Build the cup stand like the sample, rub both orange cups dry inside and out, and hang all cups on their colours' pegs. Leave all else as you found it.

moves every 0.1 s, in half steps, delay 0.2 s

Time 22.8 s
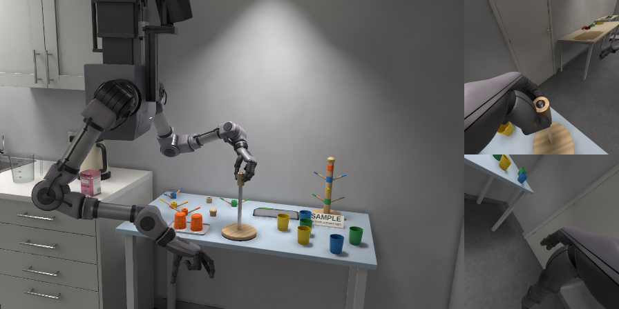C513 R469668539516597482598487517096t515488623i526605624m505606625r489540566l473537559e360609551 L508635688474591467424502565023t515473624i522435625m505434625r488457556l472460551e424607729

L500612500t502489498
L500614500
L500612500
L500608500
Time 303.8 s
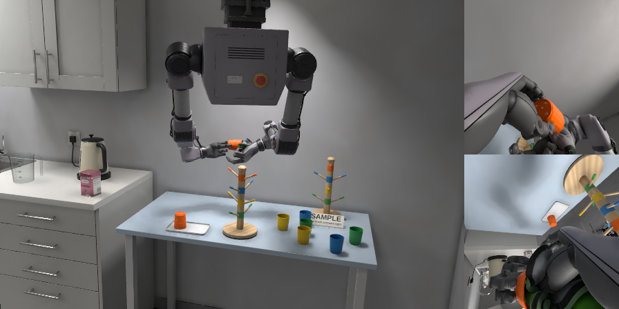C513 R497615752406492534472573437056t515511625i524582625m505582625r489540566l473538559e553586669 L496608760596481479478497402042t516486625i523429625m505428625r488457556l472460550e446577676

R496498493494500502500
L506498506502498499500
hold
Rt497510499
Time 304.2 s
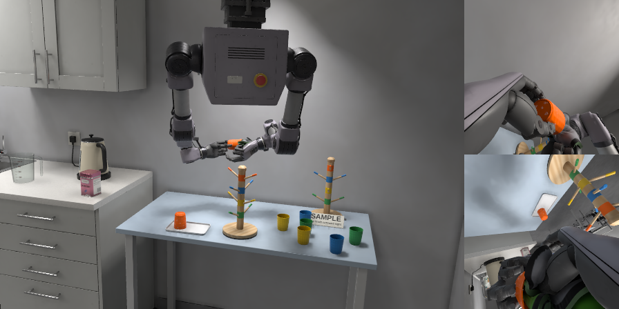C513 R497614751407495536470565430057t515511624i524582625m505582625r489540566l473538559e553586670 L496608760596482479479501402042t516486625i523429625m505429625r488457556l472460550e446577677

Rt499504500i500498500m500497500
R498500497499498496500t499501500i500495500m500495500 L503498505
R501498497498494494500m500495500
R503494501497490492500t499501500i500495500m500495500
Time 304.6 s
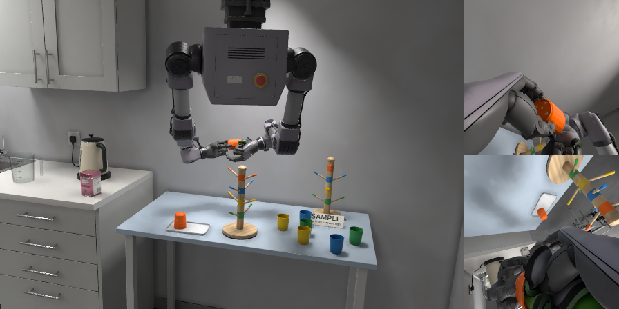C513 R497614751407496535471565430056t516509624i524581625m505580625r489540566l473538559e553586670 L496608760596482479479501402042t516486625i523429625m505429625r488457556l472460550e446577677

R505494504496490491500i500495500m500495500
R506492506498490489500i500495500m500495500
R505492504498488489500i500495500m500495500
R506492506496488491500t499501500i500495500m500495500
